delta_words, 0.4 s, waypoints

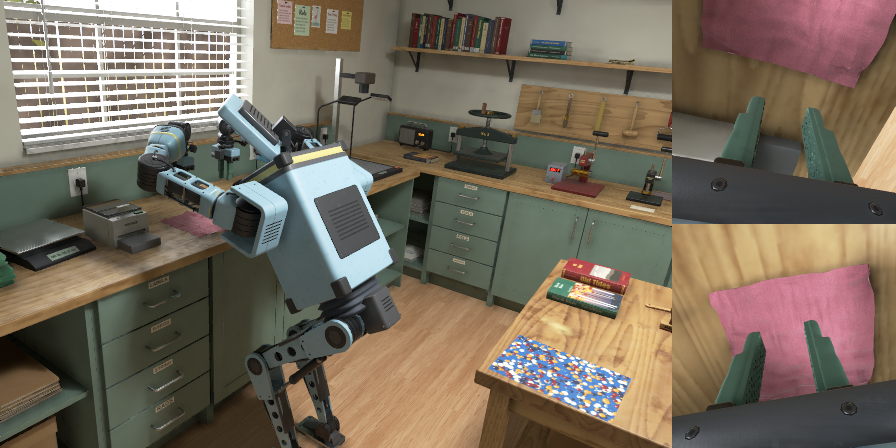R -410 563 2051, -2 100 1, 83 2 -56, 34. L -540 564 1859, -1 100 0, 82 1 -57, 33. Base. Camera 735, 2 34 94, 100 -7 0

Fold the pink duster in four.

R left 77 down 79 away 55 tipnear 1 tipright 1 L left 75 down 80 away 59 tipright 1 B500500500
